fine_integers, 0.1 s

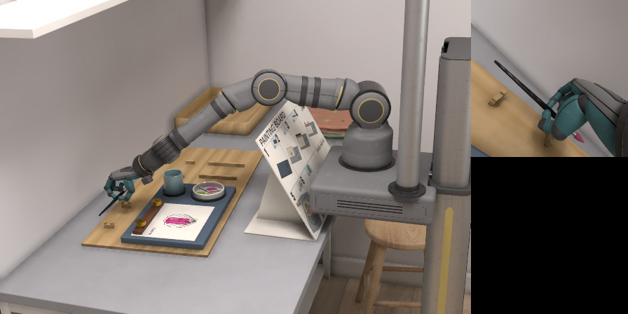R 708 209 57, 26 6 -96, 96 2 26, 0, tips 15 29 90, 15 47 92, 5 38 54. Base. Camera -179 1725 885, 31 -87 -38, -95 -32 -4
70849,20885,5654,20778,21280,3372,19,1489,2941,8972,1541,4670,9208,536,3769,5403,0,0,0

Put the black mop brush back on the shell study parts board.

70800,20849,4070,20404,21496,3423,0,1524,3284,8836,1558,4329,9037,533,3723,5443,1,-2,-2
